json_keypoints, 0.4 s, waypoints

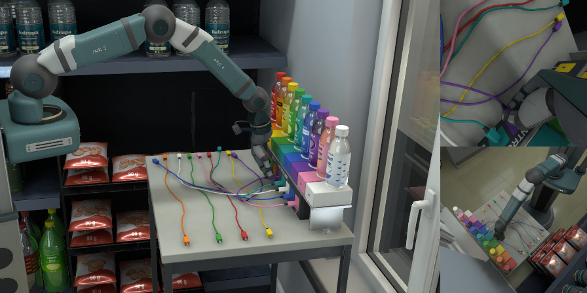R 672 -183 42, 8 -64 -77, 27 75 -60, 0, tips 17 37 124, 16 58 125, 7 45 63. Base. Camera -174 -1384 752, 45 80 -39, 87 -48 1
{"arm": {"points": [662.0, -106.9, 134.2, 669.1, -191.0, 48.2, 674.5, -175.9, 36.2], "thumb": [17.0, 36.7, 123.9], "index": [16.4, 57.9, 125.0], "middle": [6.6, 45.2, 62.6]}, "base": [0.0, 0.0, 0.000]}

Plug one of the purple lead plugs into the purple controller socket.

{"arm": {"points": [670.5, -111.6, 134.9, 679.0, -195.7, 49.1, 684.4, -180.6, 37.2], "thumb": [19.1, 66.7, 109.5], "index": [22.1, 27.9, 109.7], "middle": [6.6, 45.3, 62.7]}}
